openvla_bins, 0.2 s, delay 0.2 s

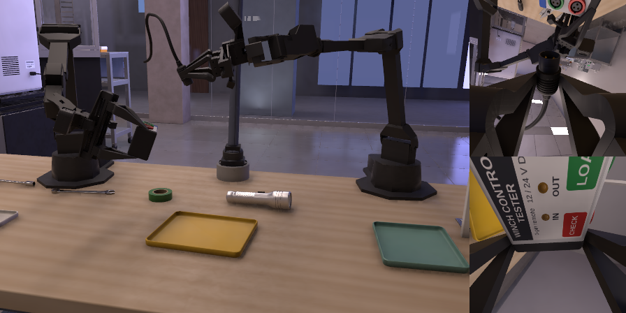R -207 -31 923, 91 38 -14, 36 -92 -15, 65. L -105 -183 938, -97 22 10, 1 42 -91, 23. Camera 395, 1 -97 -25

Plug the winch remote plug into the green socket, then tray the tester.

139 120 130 139 145 109 228 122 126 132 123 131 155 49
